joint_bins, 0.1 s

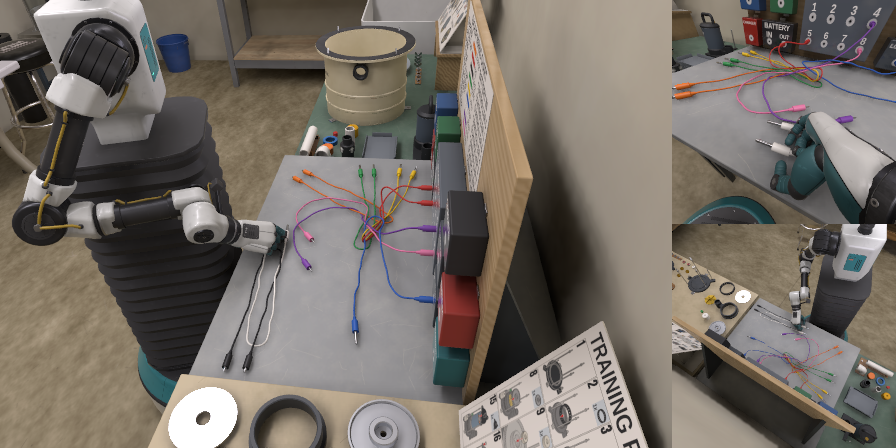R joints -39 16 128 29 -41 23, 266 -194 788, 11 52 -85, 98 -18 1, 14, tips 17 26 107, 17 68 107, 6 43 74, -10 40 66, -21 39 60. Torso joints 380. Base. Camera 340 -1115 1583, 9 76 -64, 99 -16 -5

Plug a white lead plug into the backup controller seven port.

128 128 128 128 128 128 39 128 128 128 128 128 128 128 128 128 128 128 128 128 128 128 128 128 128 128
